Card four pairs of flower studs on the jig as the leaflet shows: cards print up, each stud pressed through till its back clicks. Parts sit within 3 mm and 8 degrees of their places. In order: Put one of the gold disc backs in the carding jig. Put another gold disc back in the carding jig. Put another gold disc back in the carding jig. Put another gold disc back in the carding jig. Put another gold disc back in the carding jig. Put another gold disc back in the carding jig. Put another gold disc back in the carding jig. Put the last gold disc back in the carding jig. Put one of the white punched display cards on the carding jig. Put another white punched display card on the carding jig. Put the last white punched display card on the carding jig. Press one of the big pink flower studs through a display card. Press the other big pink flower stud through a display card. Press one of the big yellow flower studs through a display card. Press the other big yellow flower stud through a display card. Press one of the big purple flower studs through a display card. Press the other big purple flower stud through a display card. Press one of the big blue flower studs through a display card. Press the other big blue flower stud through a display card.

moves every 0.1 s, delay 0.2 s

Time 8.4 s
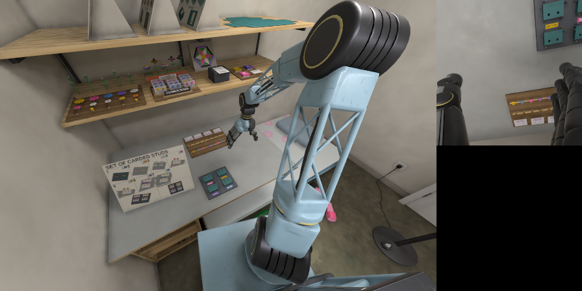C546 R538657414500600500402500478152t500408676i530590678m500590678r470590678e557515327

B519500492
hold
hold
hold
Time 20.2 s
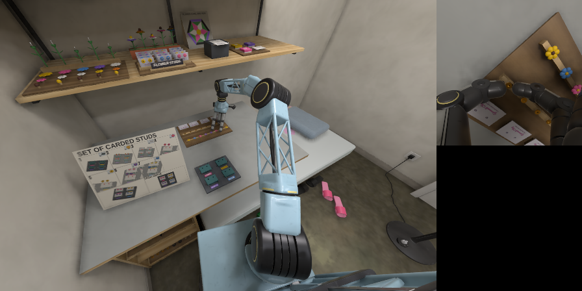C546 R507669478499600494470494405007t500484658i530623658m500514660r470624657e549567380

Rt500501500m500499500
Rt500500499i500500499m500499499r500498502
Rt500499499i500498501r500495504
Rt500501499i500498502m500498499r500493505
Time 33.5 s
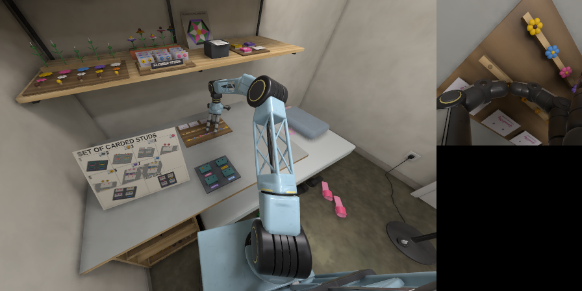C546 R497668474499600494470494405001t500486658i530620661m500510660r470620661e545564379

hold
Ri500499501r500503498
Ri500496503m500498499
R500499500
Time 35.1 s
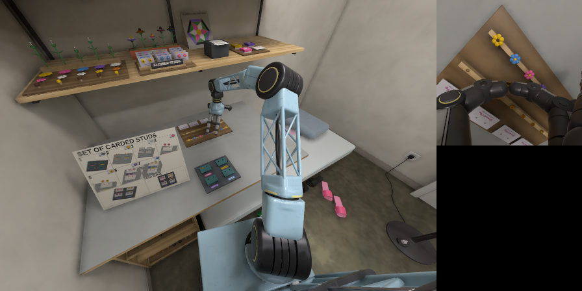C546 R499660458499600495470495405000t500486658i530617664m500510660r470618663e551549368

R506494446e505467466
R506495446e498467464
R506496446498500500500e496469463
R507497446e490470462
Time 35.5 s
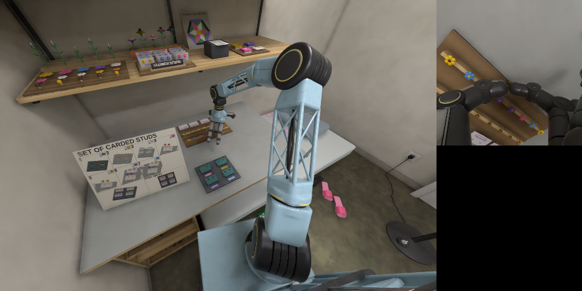C546 R501659435499600495470495405000t500486658i530615664m500510660r470618663e555533353

R507498446498500501500e490472461
R506499444e491474460
R508500444e492477461
R507501444e491478461
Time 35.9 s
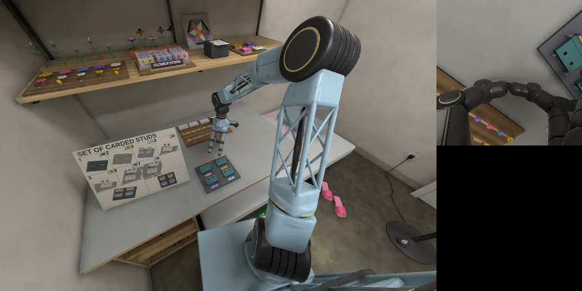C546 R504657409498600494471494405000t500486658i530615664m500510660r470618663e551516332

R507501444e491481461
R506501446e490483460
R506501448498500501500e491486462
R505504454e492489469
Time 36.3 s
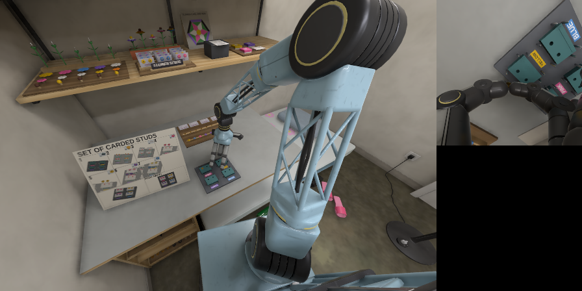C546 R507658387498600494471494405000t500486658i530615664m500510660r470618663e548510318

R505506463e493493477
R503510476
R501513488
R501512496
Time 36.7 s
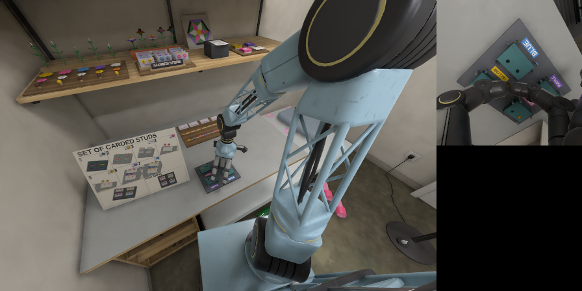C546 R509660367497600493471492405000t500486658i530615664m500510660r470618663e544504304

R500509499e504503511
Re504502507
R500502500
hold
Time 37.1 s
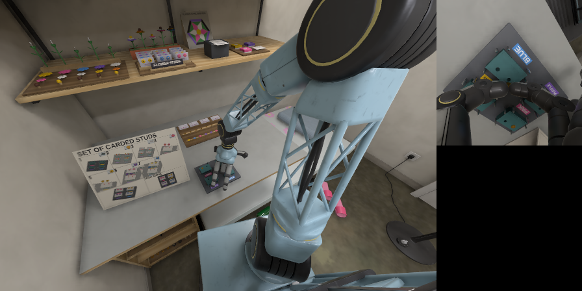C546 R509665364497600492471492405000t500486658i530615664m500510660r470618663e545505307

hold
hold
R500501499
R501503499
R501505499
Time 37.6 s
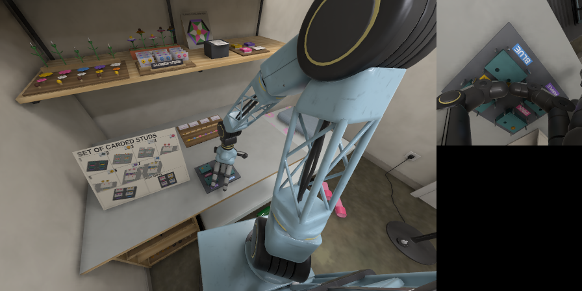C546 R509665364497600492471492405000t500486658i530615664m500510660r470618663e545505307

R500506500
R500505500
R500503500
hold
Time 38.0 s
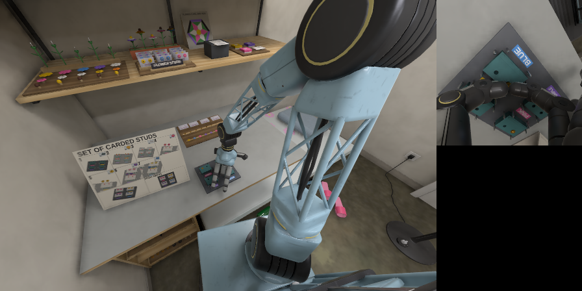C546 R509668364497600492471491405000t500486658i530615664m500510660r470618663e545506309

hold
Rr500501499
Rt500501500m500499500
Rt500499500m500501500r500501500
Rr500501499
Rt500498500
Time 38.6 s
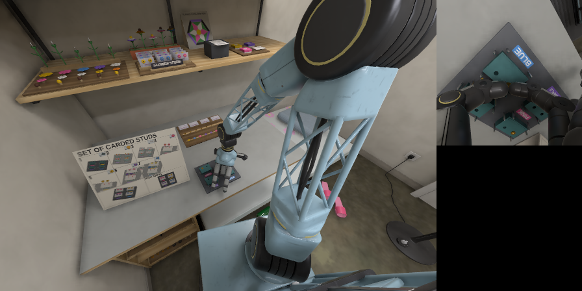C546 R509668364497600492471492405000t500486658i530615664m500510660r470617664e545506310

Rt500498500m500502500
Rt500497500m500503500
Rt500494500i500502499m500507500r500502499
Ri500505496r500504497
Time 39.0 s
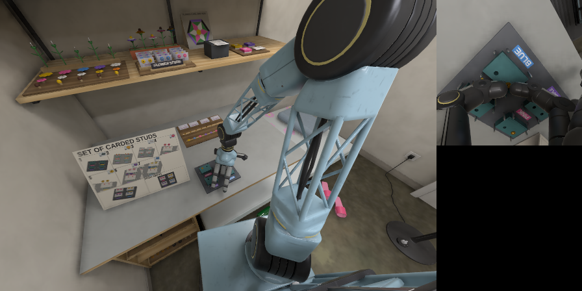C546 R509668364497600492471492405003t500485658i530615664m500511660r470618663e545506310

Rt500495500i500507495r500505496
Rt500496500i500506495r500504496
Rt500497501i500504496
Rt500500501i500502498r500503497
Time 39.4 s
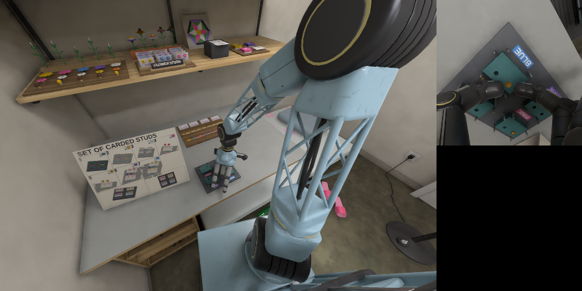C546 R509668364497600492471492405014t500480657i530622660m500517660r470621660e545506310

Rt500502501r500505496
R501498500r500503497
Rt500502500r500504496
hold
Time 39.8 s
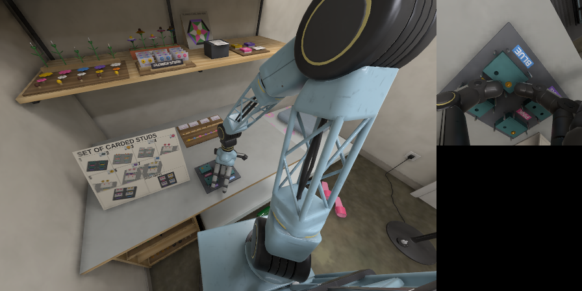C546 R509668364497600492471492405015t500479658i530624657m500517660r470622659e545506310

hold
R500494500
R499488501
R498483507500501500500
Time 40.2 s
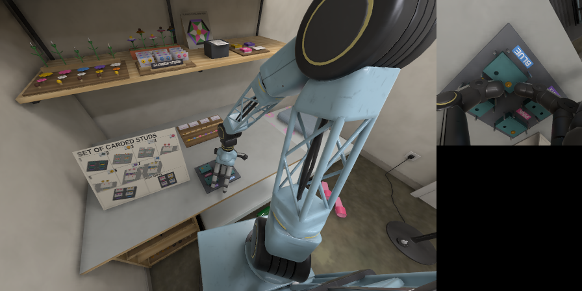C546 R509667364497600492471491405014t500480658i530625657m500517660r470625657e545506309

R496481516500503500500
R494485531500506499500
R491491542500509499500
R489496550500511500500
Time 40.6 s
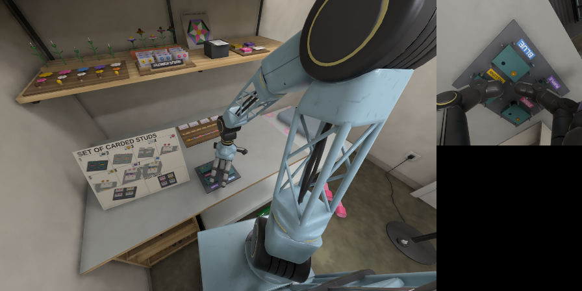C546 R508659371497600493466492406014t500480658i530625657m500518660r470625656e545505307

R489498553500512500500
R489499554501512500500
R489500555501511500500
R489500554501511499500
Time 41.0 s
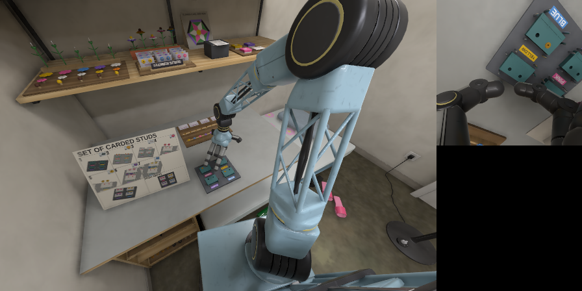C546 R503658393496600493451492413014t500480658i530625657m500518660r470625656e546511323

R488502554501512499500
R488503554502512499500
R489502553502511500500
R489503553502511500500
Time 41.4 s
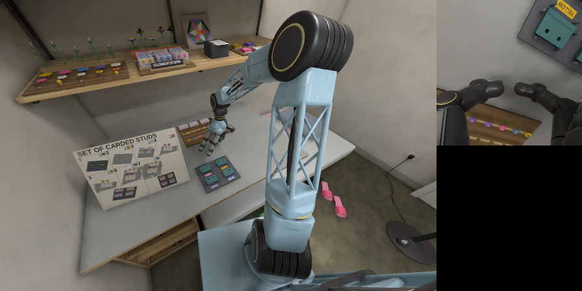C546 R499658414496600493438492422014t500480658i530625657m500518660r470625656e544518335

R488504554501512500500
R488505554501512499500
R488505554502511499500
R489505552502511499500
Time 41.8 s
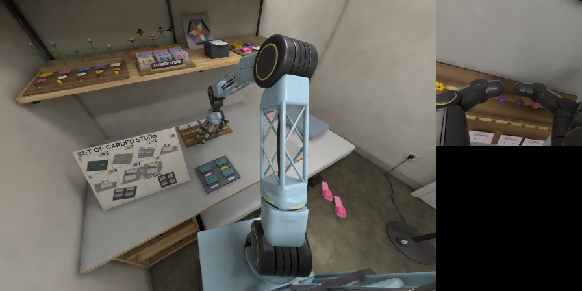C546 R494660440496600495424493436014t500480658i530625657m500518660r470625656e539532354

R489506550501511500500
R490507543501509500500
R492506535502507500500
R494505525502505500500
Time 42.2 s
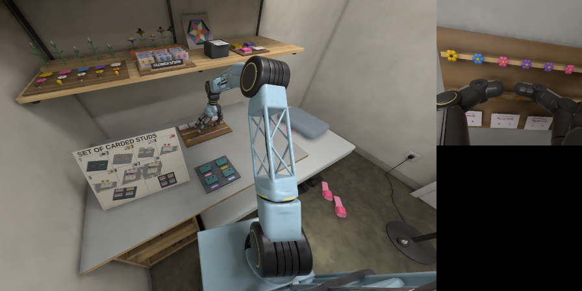C546 R490662461496600495414494449014t500480658i530625657m500518660r470625656e533546366

R496506517501504500500
R498507509
R499506503
R500503500
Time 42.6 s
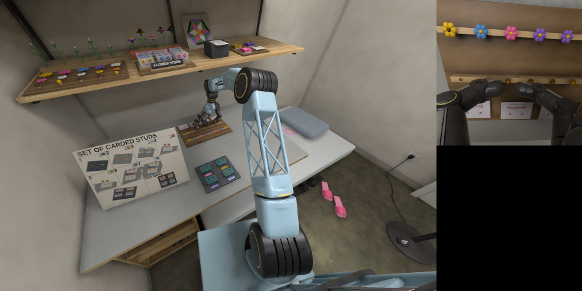C546 R488665469496600496411494454014t500480658i530625657m500518660r470625656e530554372

hold
hold
hold
R500502500
R500504499
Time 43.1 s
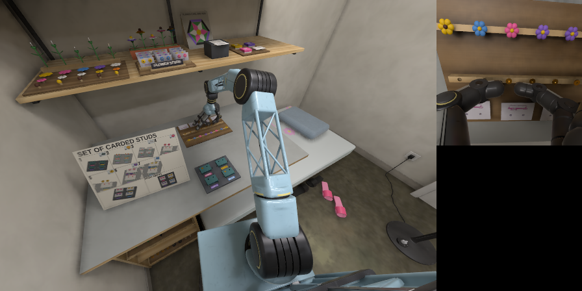C546 R488666469496600497411495454014t500480658i530625657m500518660r470625656e530554372

R500506499501500500500
R500506499
R500504500
R500503500
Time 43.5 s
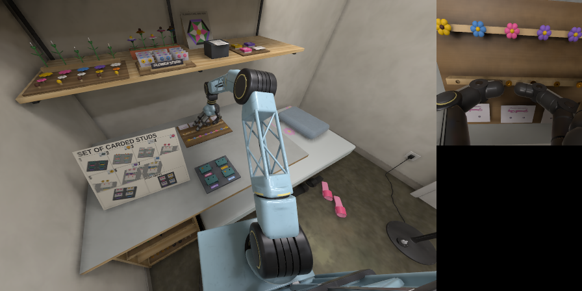C546 R488668469496600498411495454014t500480658i530625657m500518660r470625656e530554372

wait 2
Rt500501500m500498500
Rt500505500m500495500
hold
Rm500495500
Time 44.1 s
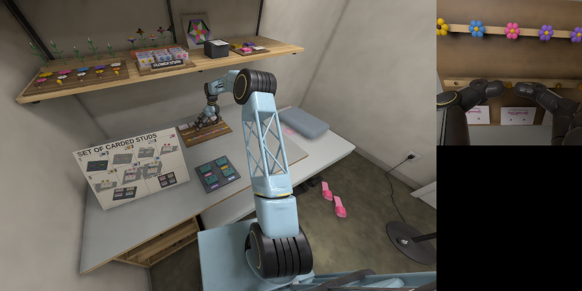C546 R488669469496600498411495454013t500480658i530625657m500517660r470625656e530554372

Rt500504500m500495500
Rt500504500m500495500
Rt500504500m500495500
Rt500500499i500499501m500498499r500498502
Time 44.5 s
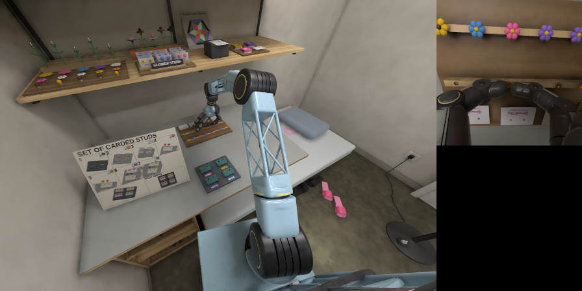C546 R488669469496600498411495454002t500485658i530625657m500511660r470625656e530554372

Ri500496504r500495504
Ri500494505r500494505
Ri500494505r500494505
Ri500497502r500496504
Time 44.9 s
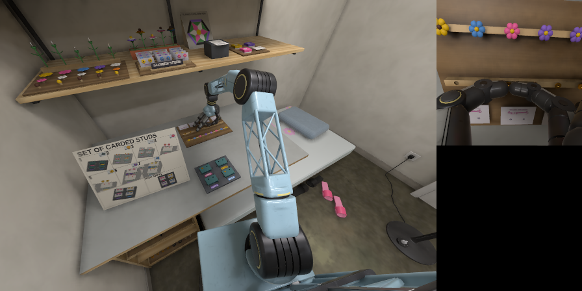C546 R488669469496600498411495454000t500486658i530624658m500510660r470624658e530554372

Ri500497502r500496503
hold
Rr500499500
R501500500r500499500
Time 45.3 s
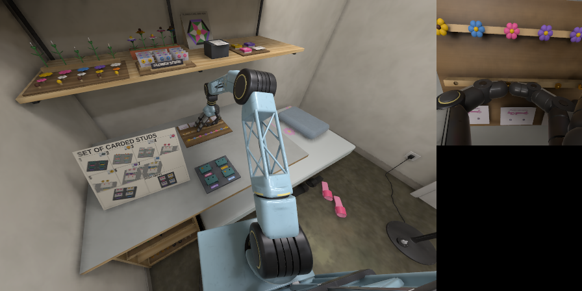C546 R488669469496600498411495454000t500486657i530618662m500510660r470618663e530554372

hold
R501500501i500499501
hold
hold
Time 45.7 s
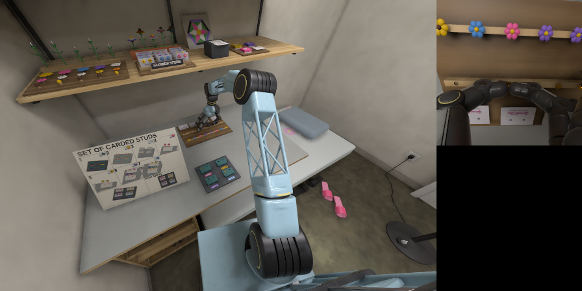C546 R488669469496600498411495454001t500486657i530616664m500510660r470615664e530554372

R501499500r500501500
R501497500
R500494500
R500492500
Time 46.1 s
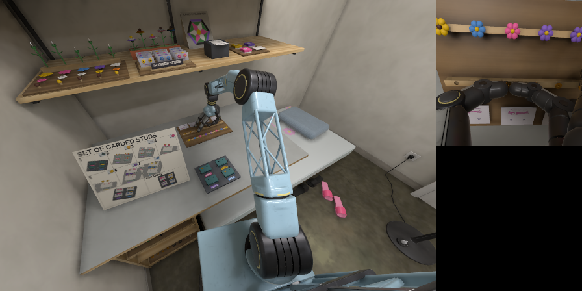C546 R488668469496600498411495454001t500486657i530616664m500510660r470616664e530554372

R500490498
R501490494
R503491484
R506494474
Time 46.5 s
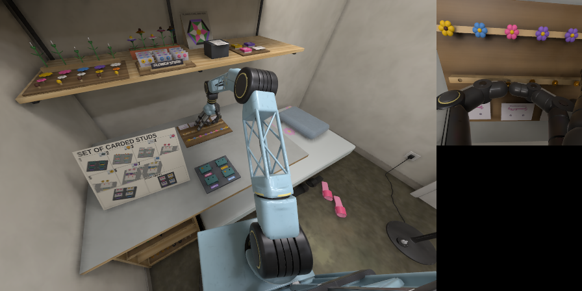C546 R488665468496600498411495454001t500486657i530616664m500510660r470616664e530551370

R509495463499500501500
R511497455
R512497449
R512497447t500501500m500499499
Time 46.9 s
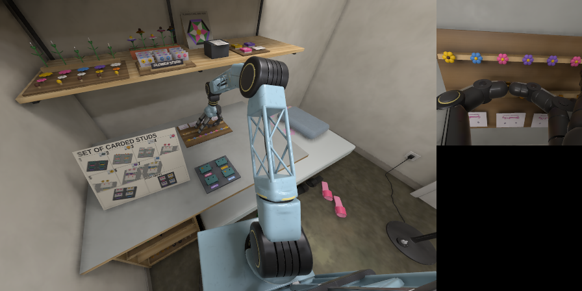C546 R491663453495600498412494454000t500486657i530616664m500509660r470616664e534540361

R513498446499500501500
R512498446
R512498446
R511497447
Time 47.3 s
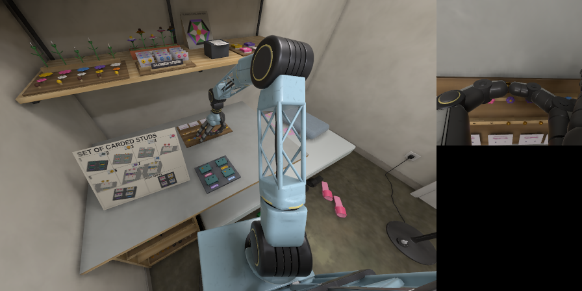C546 R496662433494600498412494454000t500486658i530616664m500509660r470616664e538529350

R512498447498500501500
R513498447
R512498448
R511498450
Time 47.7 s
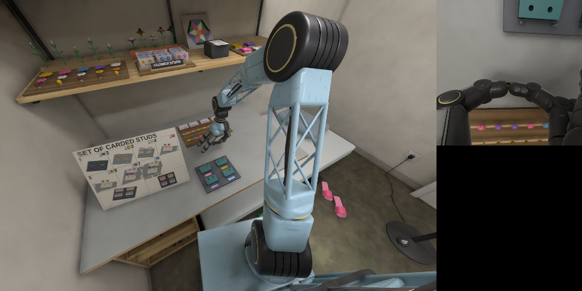C546 R500662410493600497412493454000t500486658i530616664m500509660r470616664e541518335

R510499457
R508501466
R504506478
R503510488499499501500
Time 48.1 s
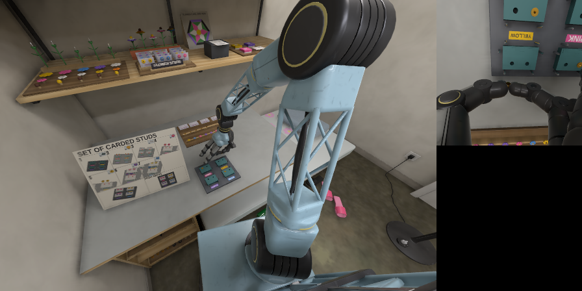C546 R505661388493600497412492453000t500486658i530616664m500509659r470616664e543509318

R502510495
R501507499499500500500
hold
R500502500
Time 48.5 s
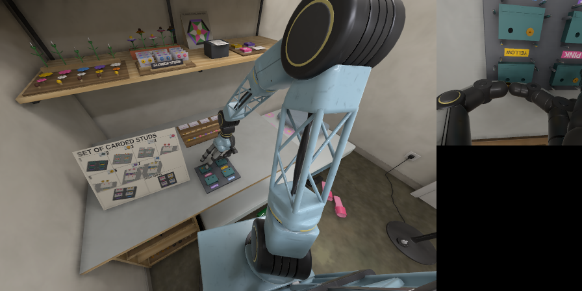C546 R506665385492600496412491453000t500486658i530616664m500509659r470616664e543509319

hold
R500500500
hold
hold
R500501500
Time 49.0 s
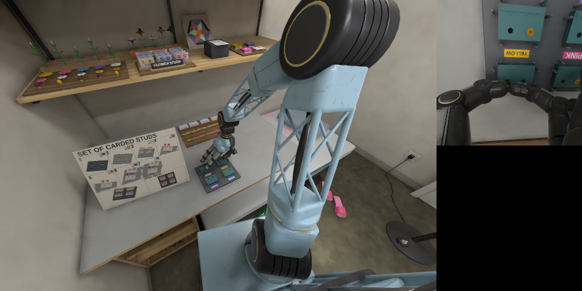C546 R506666385492600496412491453000t500486658i530616664m500509659r470616664e543510319

R500503500
R501504499
R501504499
R500504500
R500503500
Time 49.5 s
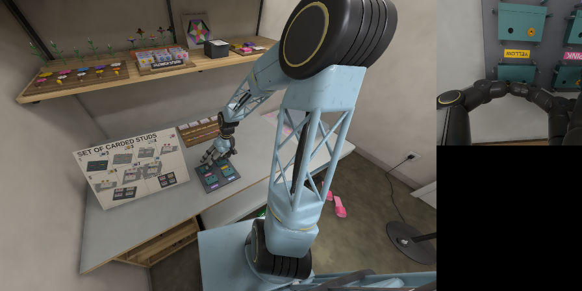C546 R506667385492600496412491453000t500486658i530616664m500509659r470616664e543510320

R500502500
hold
hold
Rm500499500
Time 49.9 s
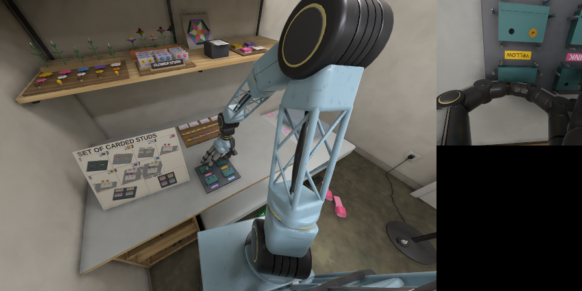C546 R506668385492600496412491453000t500486658i530616664m500509659r470616664e543511321

hold
Rt500499500m500501500
hold
Rt500498500m500502500
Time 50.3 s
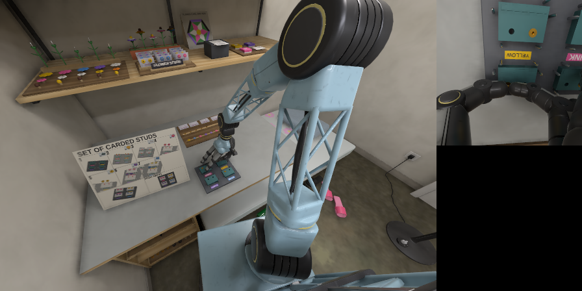C546 R506668385492600496412491453000t500486658i530616664m500509660r470616664e543511321

Rt500498500m500502500
Rt500496500m500504500
Rt500493500i500503498m500506500r500503498
Rt500492500i500506495r500506495
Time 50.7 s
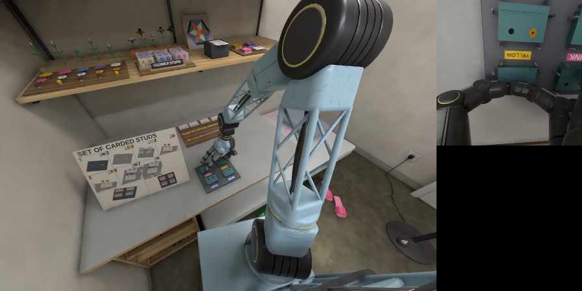C546 R506668385492600496412491453003t500485657i530616664m500511660r470616664e543511321

Rt500493501i500507494r500507495
Rt500495501i500506495m500502500r500505495
Rt500500501r500504497
Rt500502500i500502498
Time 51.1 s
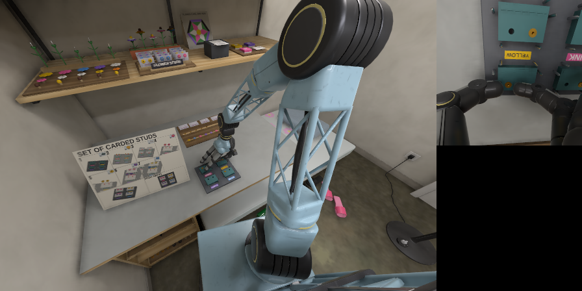C546 R506668385492600496412491453015t500478657i530620661m500516660r470620661e543511321

R500499500t500503500
R500498500t500503500
Ri500501499
Rr500501499
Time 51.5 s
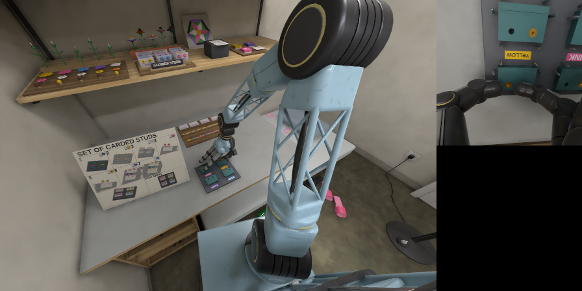C546 R506668385492600496412491453016t500478658i530624658m500517660r470625657e543510321

hold
hold
R500494500
R500488501
R497485508
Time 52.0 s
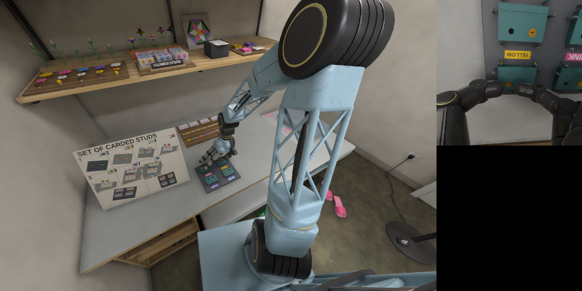C546 R506667385492600496412491453014t500480658i530625657m500517660r470623658e543510320

R494487519e495501501
R489492532e494507515
R484497541501500500500e495513528
R483502548
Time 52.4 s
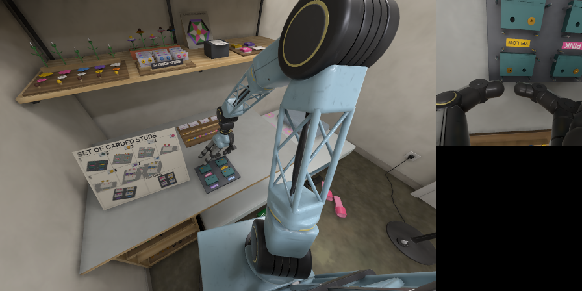C546 R503661393492600496412491453014t500480658i530625657m500517660r470623658e542510321

R482503550501500499500
R482503551
R482502551
R482502551
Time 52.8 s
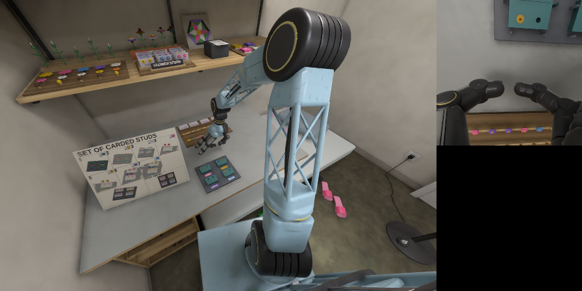C546 R497662411493600496412492453014t500480658i530625657m500517660r470623658e540517333

R481501551501500499500
R481501551
R482501551
R483503550
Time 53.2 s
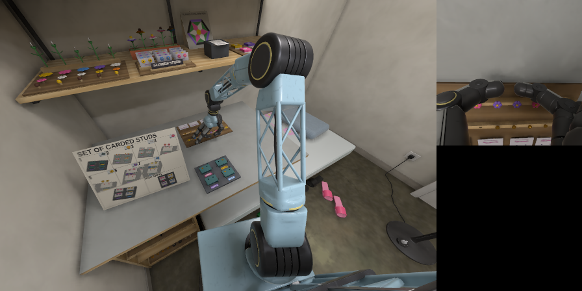C546 R488662436494600496412493453014t500480658i530625657m500517660r470623658e535530352

R483503547502500499500
R485504540
R488504532
R491504524
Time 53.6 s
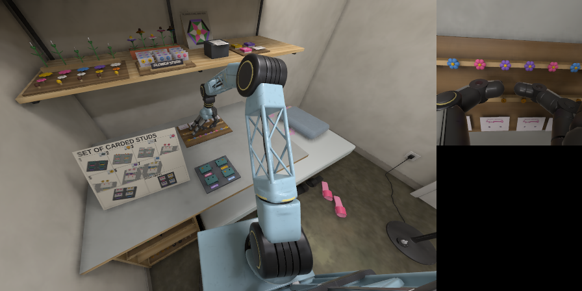C546 R482663456495600497412494453014t500480658i530625657m500517660r470623658e529544364

R493504518
R496504510
R499505504
hold
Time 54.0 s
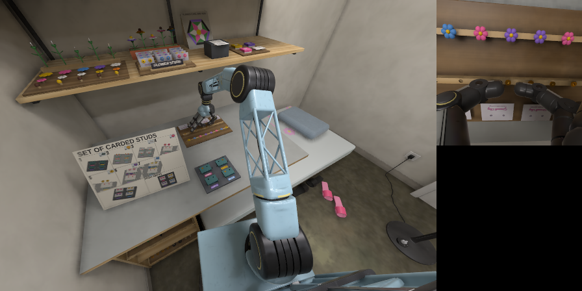C546 R479665464495600497412495453014t500480658i530625657m500517660r470623658e527550369

R500501500
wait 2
R500501500
R500503500
R500506500
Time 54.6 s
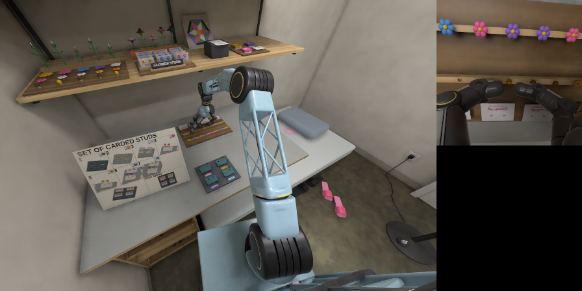C546 R479666464495600498412495453014t500480658i530625657m500517660r470623658e526551370

R500506500
R500505500
hold
hold
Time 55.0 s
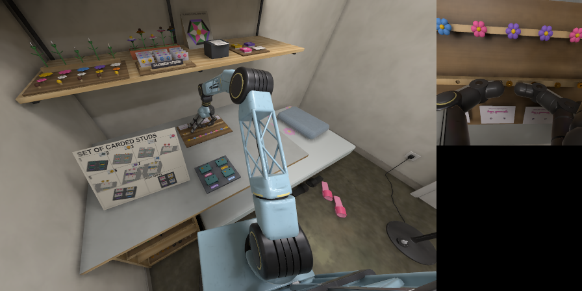C546 R479668464495600498412495453014t500480658i530625657m500517660r470623658e526552370

R500500500t500501500m500499500
Rt500505500m500495500
hold
Rm500495500
Rt500504500m500495500
